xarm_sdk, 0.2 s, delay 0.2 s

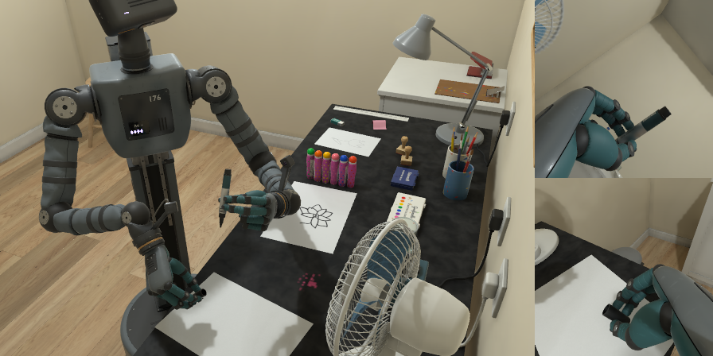R 491 3 81, 22 61 -76, 90 -43 -9, 11, tips 16 31 124, 24 57 125, 6 57 125, -10 43 56, -22 42 51. L 474 100 301, -3 -95 31, -93 -8 -35, 10, tips 15 -34 124, 23 -60 125, 6 -59 125, -10 -40 63, -21 -38 55. Camera 1246 -88 880, -78 28 -55, 35 94 -2
right.set_servo_cartesian([491.3, 2.8, 81.1, -173.1, -40.2, 59.9])
right.set_gripper_position(100)
right.move_thumb(15.5, 31.1, 124.4)
right.move_index(24.0, 57.4, 125.2)
right.move_middle(5.7, 57.4, 125.3)
right.move_ring(-10.1, 43.3, 55.8)
right.move_little(-22.0, 41.8, 50.6)
left.set_servo_cartesian([474.1, 100.2, 300.6, -48.6, -62.3, 140.3])
left.set_gripper_position(91)
left.move_thumb(15.2, -34.1, 123.9)
left.move_index(23.1, -59.8, 125.2)
left.move_middle(5.6, -59.1, 125.2)
left.move_ring(-9.7, -40.3, 63.0)
left.move_little(-20.7, -38.2, 54.9)

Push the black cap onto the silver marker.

right.set_servo_cartesian([507.1, 4.9, 105.9, -179.2, -52.5, 75.2])
right.set_gripper_position(0)
right.move_thumb(18.2, 56.2, 115.3)
right.move_index(21.6, 45.8, 120.5)
right.move_middle(5.1, 46.2, 119.4)
right.move_ring(-10.2, 43.5, 55.7)
right.move_little(-21.6, 41.8, 50.5)
left.set_servo_cartesian([474.2, 99.6, 300.6, -48.6, -62.3, 140.3])
left.set_gripper_position(0)
left.move_thumb(17.5, -54.1, 116.3)
left.move_index(22.3, -50.0, 121.6)
left.move_middle(5.3, -49.1, 120.5)
left.move_ring(-9.8, -40.3, 63.7)
left.move_little(-20.1, -38.3, 54.9)
